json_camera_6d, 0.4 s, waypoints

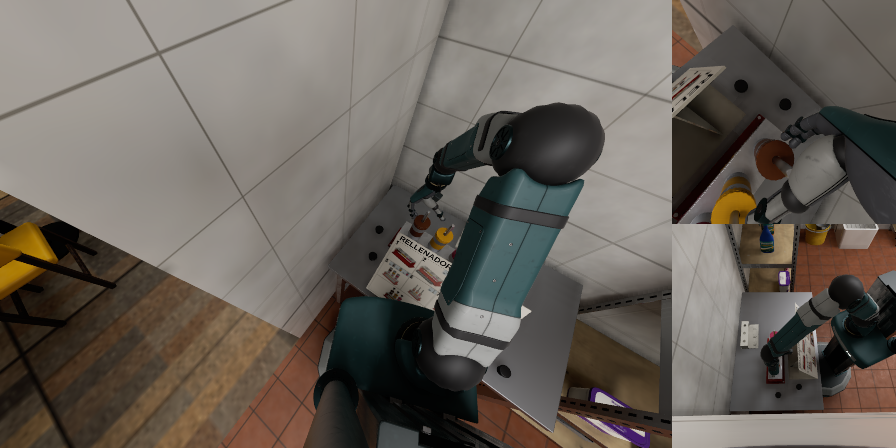R 325 -28 796, 46 73 49, -62 -13 78, 91, tips 15 -6 124, 24 100 125, 6 99 126. Base. Camera 931, 0 -51 -86
{"arm": {"position": [0.325, -0.028, 0.796], "rotation": [-0.635, 0.666, -0.391, -0.617, -0.132, 0.776], "gripper": 0.091, "thumb": [0.015, -0.006, 0.124], "index": [0.024, 0.100, 0.125], "middle": [0.006, 0.099, 0.126]}, "base": [0.000, 0.000, 0.000]}

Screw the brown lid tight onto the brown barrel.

{"arm": {"position": [0.333, -0.025, 0.795], "rotation": [0.218, 0.842, -0.493, -0.780, 0.454, 0.431], "gripper": 0.090, "thumb": [0.015, -0.006, 0.124], "index": [0.024, 0.099, 0.125], "middle": [0.006, 0.099, 0.126]}, "base": [0.000, 0.000, 0.000]}
